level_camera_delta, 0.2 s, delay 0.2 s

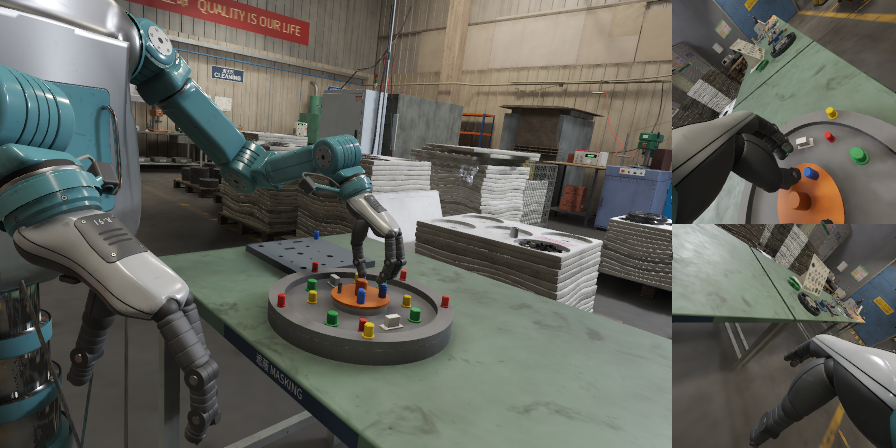R -131 205 288, 0 100 0, 94 0 -34, 96, tips 15 -12 123, 21 106 124, 4 106 125. L 85 238 717, 0 100 1, -85 -1 53, 23, tips 15 -29 124, 24 -67 125, 7 -66 125. Base. Camera 342, 2 21 98, 100 -9 0

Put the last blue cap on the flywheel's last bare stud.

R500500500 L481496586500481500502t500501500i500500500m500500500 B500500500
